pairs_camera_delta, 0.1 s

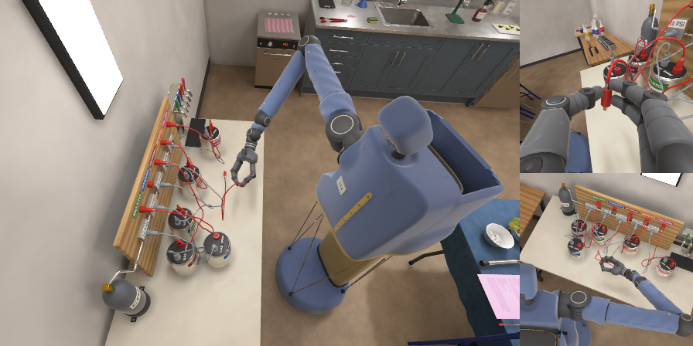R -97 46 1339, -24 94 -23, -93 -16 34, 9, tips 0 -16 176, 15 13 178, -15 18 178. Base. Camera 1460, 6 -57 -82

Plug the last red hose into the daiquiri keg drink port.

position x=-7 y=+47 z=-36 rotation rx=-9.7 ry=+7.0 rz=+6.0 grip=-9 thumb thumb_x=+0 thumb_y=+24 thumb_z=-12 index index_x=+0 index_y=-19 index_z=-9 middle middle_x=+0 middle_y=-20 middle_z=-8 | base forward=+0 left=+0 turn_left=+0.0
